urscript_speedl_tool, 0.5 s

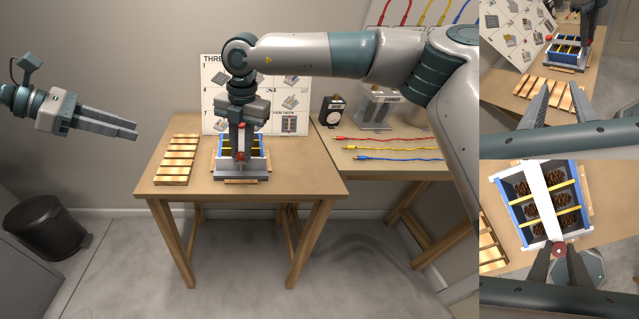R 5 363 449, 0 100 0, 90 0 -44, 28. L -278 282 449, 74 57 35, 43 0 -90, 40. Base. Head 0 40. Camera 459, 0 65 76, 100 0 0

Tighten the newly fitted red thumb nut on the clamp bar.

speedl(in_tool([0.000, 0.000, -0.002, 0.00, 0.00, 0.63]), a=5) # right
rq_move(255) # right
speedl(in_tool([0.000, 0.000, 0.000, 0.00, 0.00, 0.00]), a=5) # left
rq_move(175) # left
set_base([0.000, 0.000, 0.000])
set_head([0.00, 0.00])
